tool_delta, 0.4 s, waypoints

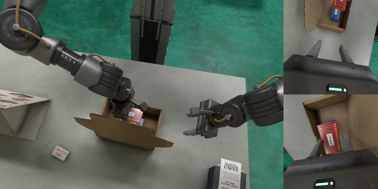R -25 817 307, 16 99 -4, -24 0 -97, 55. L 187 747 242, -43 90 11, 24 0 97, 58. Base. Camera 943, 3 90 43, 100 -3 0

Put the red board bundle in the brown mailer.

R506502500499500500489 L501500501500500500500 B500500500
